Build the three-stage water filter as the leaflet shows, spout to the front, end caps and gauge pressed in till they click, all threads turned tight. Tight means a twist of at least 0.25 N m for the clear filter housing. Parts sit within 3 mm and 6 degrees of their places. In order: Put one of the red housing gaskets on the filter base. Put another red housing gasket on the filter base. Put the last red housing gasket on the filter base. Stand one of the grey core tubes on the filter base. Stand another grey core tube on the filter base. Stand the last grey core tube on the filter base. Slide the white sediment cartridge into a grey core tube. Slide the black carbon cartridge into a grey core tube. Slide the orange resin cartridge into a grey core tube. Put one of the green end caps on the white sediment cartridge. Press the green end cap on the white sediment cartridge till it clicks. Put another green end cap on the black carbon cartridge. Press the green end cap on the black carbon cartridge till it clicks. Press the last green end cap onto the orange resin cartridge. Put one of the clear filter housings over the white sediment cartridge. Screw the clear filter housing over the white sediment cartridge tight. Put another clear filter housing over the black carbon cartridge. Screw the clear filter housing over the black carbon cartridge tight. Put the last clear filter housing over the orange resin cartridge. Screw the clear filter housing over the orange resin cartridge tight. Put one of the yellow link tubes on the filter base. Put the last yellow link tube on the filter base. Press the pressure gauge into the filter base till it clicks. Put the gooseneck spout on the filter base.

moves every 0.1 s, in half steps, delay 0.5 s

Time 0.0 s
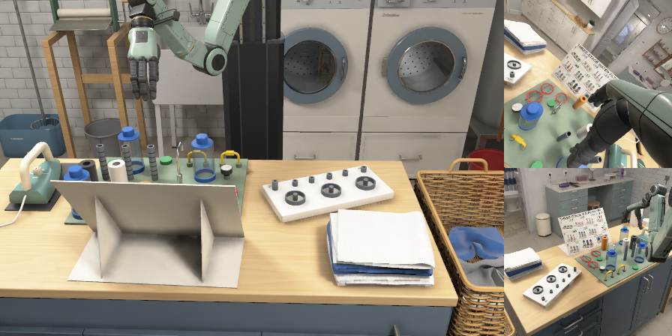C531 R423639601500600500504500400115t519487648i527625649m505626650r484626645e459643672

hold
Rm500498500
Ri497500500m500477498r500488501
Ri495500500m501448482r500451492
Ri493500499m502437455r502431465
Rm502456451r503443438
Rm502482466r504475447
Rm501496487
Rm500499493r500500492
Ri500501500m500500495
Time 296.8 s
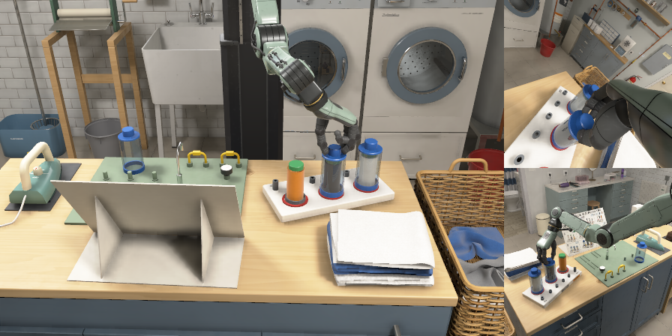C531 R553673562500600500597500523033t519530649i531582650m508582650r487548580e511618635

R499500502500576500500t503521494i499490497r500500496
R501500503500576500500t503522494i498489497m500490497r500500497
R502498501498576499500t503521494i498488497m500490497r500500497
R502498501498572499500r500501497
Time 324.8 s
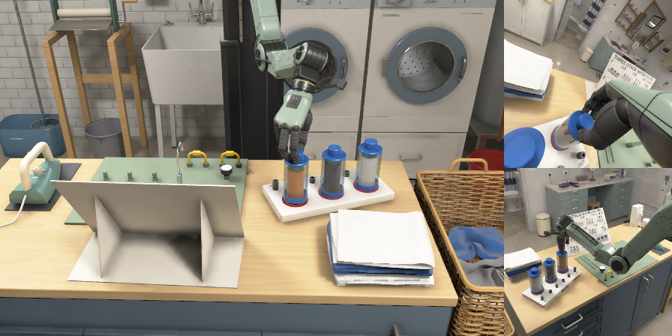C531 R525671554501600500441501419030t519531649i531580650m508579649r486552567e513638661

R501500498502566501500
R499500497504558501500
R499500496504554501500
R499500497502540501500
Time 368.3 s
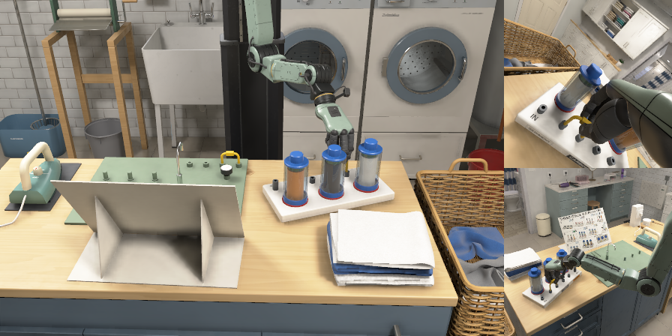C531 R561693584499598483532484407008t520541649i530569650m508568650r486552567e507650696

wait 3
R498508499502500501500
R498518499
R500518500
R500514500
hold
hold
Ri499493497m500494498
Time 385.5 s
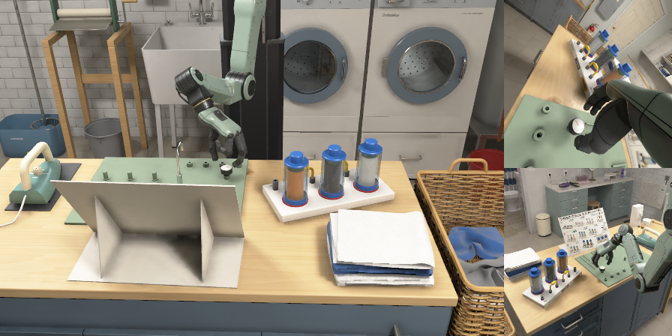C531 R474698594494599487589499454058t519518649i531595650m508594650r487548580e485672682

R500528500t500507500i500495500m500495500
R500532500i500495500m500495500
R500530500t500505500i500494500m500495500
R500518500t500505500i500494500m500495500
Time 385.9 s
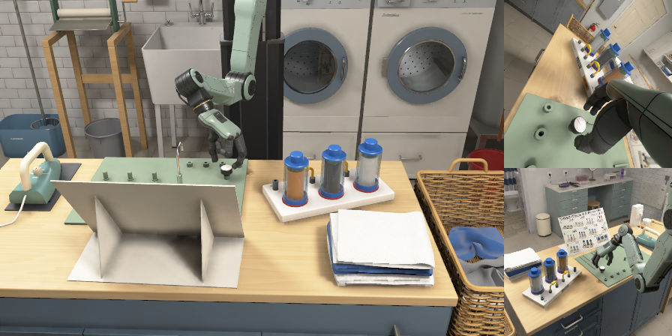C531 R474699594494599488589500454058t519518649i531595650m508594650r487548580e485672682

Ri500494500m500495500
Rt500505500i500494500m500495500
Rt500505500i500494500m500495500
Rt500505500i500494500m500495500
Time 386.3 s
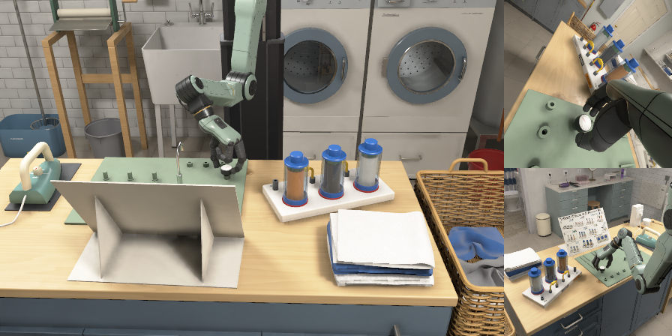C531 R474705594494599488589500454046t520524649i531589650m508589650r487548580e485672683

Rt500500499i500499500m500495500
Rt500505499i499497499m500499499
Rt501512497i499494498m500497498r500501497
Rt501515497i499493498m500496498r500500496
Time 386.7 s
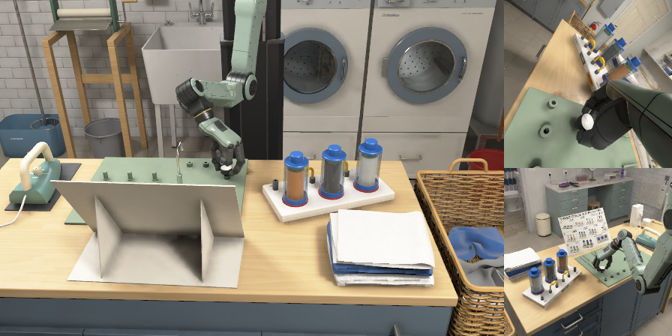C531 R474706594494599488589500454034t520529649i531582650m508583650r487548580e486673684

Rt501513497
Rr500500497
Rr500500497
R500496500t502513497i499493498r500500497
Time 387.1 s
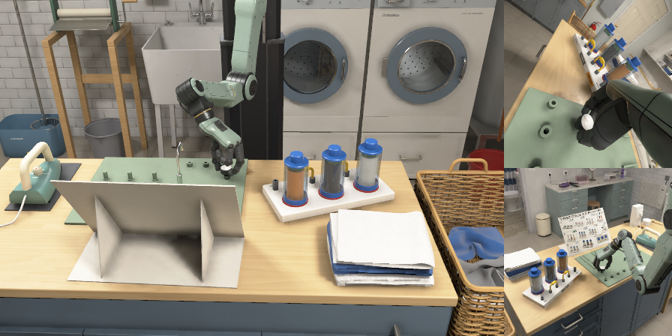C531 R474706594494599488589500454032t519529649i531580650m508580650r487548580e486673684

R500478500m499495498r500501497
R506460500i499492498r500501497
R534456501500496500500t502513497r500501497
R565462502500492500500t502514497r500501497
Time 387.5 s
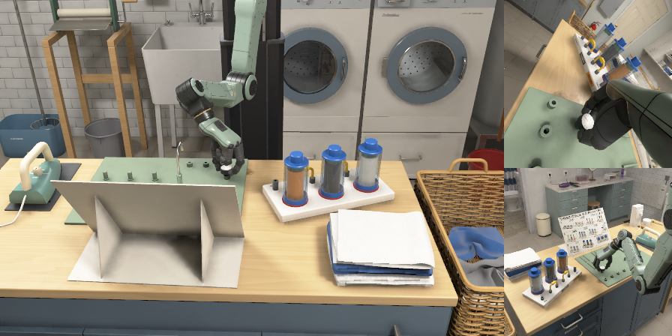C531 R474706594494599488589500454031t519531649i531580650m508580650r487548575e486673684

R590472502500490500500
R603482502500490500500t502515497i499491498m500494498r500501498
R607486504500490500500t502516496r500502499
R607484504501488498500
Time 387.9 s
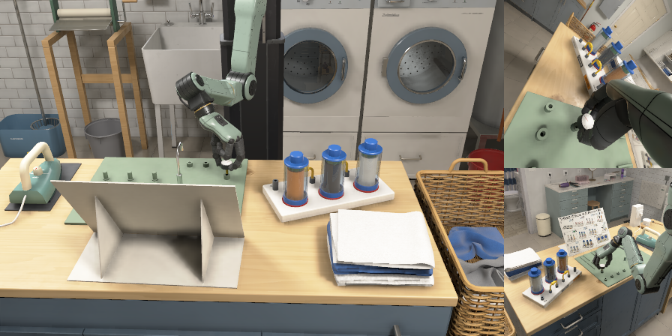C531 R475700594494599488589500454030t519531649i531580650m508580649r487549571e485672683

R607482504501488498500
R608482502501490498500
R608480502499490497500
R607480504499490497500
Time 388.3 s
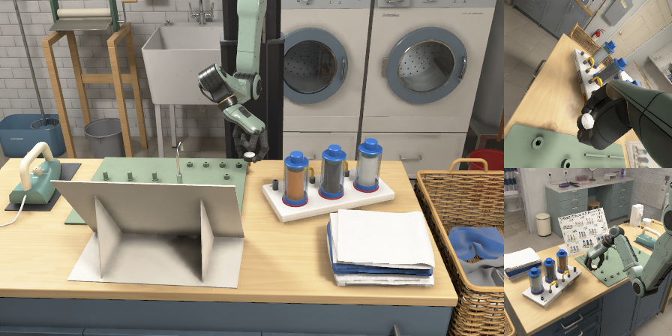C531 R496695595494599487592501460030t519531649i531580650m508580649r487551568e490673684

R607482504501490498500
R608482502501490498500
R608484502499490496500
R606486499499490496500
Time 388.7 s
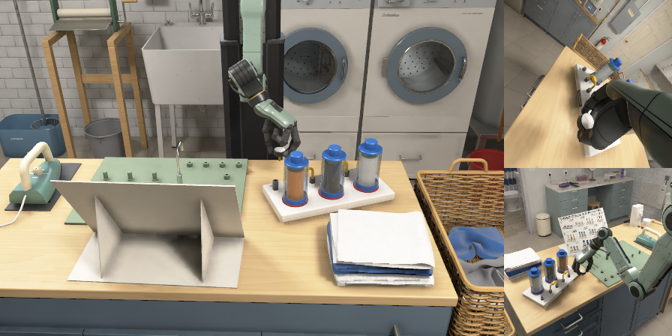C531 R519691595494599487595501468030t519531648i532580650m508580649r487552568e496673683

R607490497501490498500
R607492491501490498500
R607500485501490498500
R603510479501490498500
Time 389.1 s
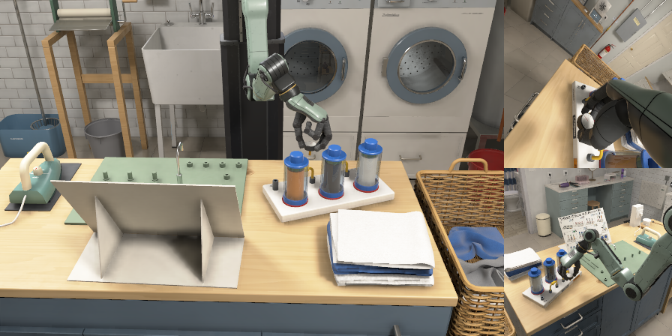C531 R543687596495599487597501475030t519531648i532580650m508580649r487552568e503672680

R582530478501492498500
R557546484501494498500i498490497
R529544491
R508534496
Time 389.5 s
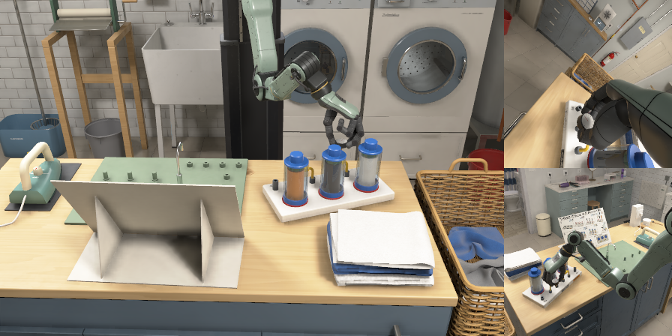C531 R567685595497599488599501483030t519531648i532580650m508580649r487552568e511670674

R498520499
hold
hold
hold
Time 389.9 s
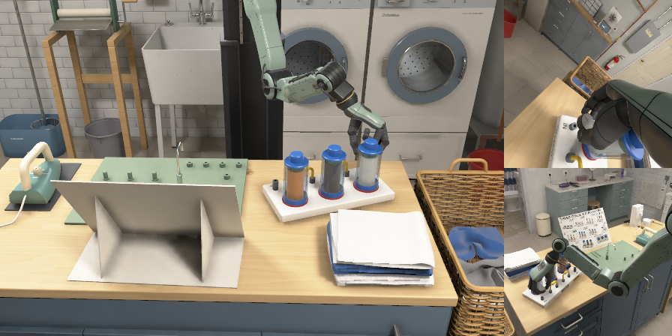C531 R583693591497599489599502489030t519531648i531580650m508580649r487552568e519666668

hold
hold
hold
hold
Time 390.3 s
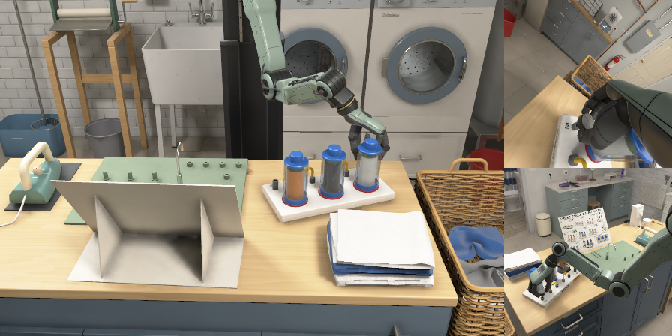C531 R583696591498599489599501488030t519531648i531580650m508580649r487552568e518666669

hold
R501502498
hold
R498504499
R498504499
R500504500
R500504500
R500504500
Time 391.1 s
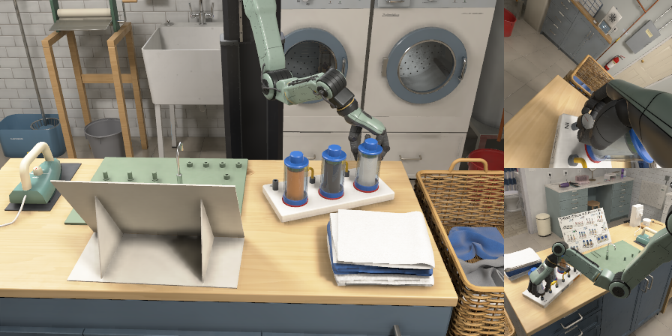C531 R583696591498599488599501488030t519531648i531580650m508580649r487552568e518666669

R500504500
hold
hold
hold
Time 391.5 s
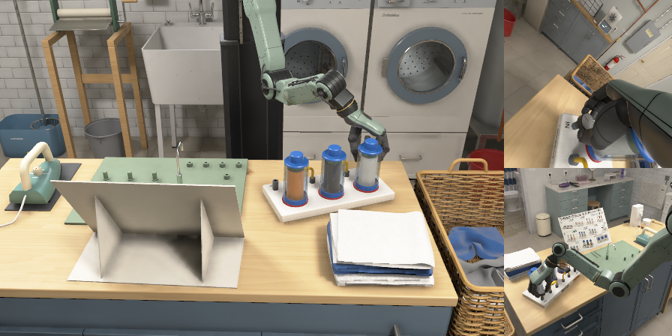C531 R583697591498599488599501488030t519531648i531580650m508580649r487552568e518666669

hold
hold
R500508500t503524493i498486496m500490496r500499500
R500518500t504533489i497481495m500486495
